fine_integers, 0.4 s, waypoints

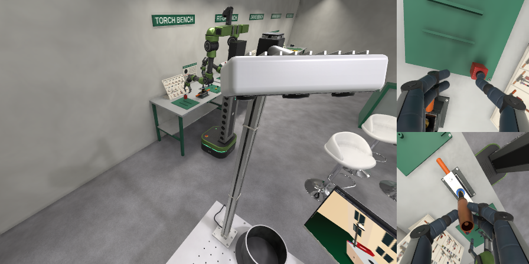R 431 -103 1088, -6 5 -100, -86 50 8, 12, tips 0 -14 143, 12 16 146, -12 15 146. L 509 163 913, -1 -1 -100, 99 14 -1, 47, tips 0 32 146, 12 -32 146, -12 -31 146. Base. Camera -1060 1830 1866, 51 -63 -59, -77 -64 1
43081,-10284,108802,15490,-26993,-1107,1249,0,-1422,14286,1151,1610,14579,-1151,1463,14573,50861,16285,91257,-20627,-23689,124,4677,0,3235,14551,1152,-3155,14650,-1151,-3150,14606,0,0,0

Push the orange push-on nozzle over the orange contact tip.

43026,-10309,108987,15495,-26993,-1085,1757,0,-1737,14334,1152,1929,14628,-1152,1789,14631,50844,16286,91265,-20634,-23695,116,4668,0,3211,14481,1152,-3130,14646,-1151,-3133,14609,-11,-15,-2
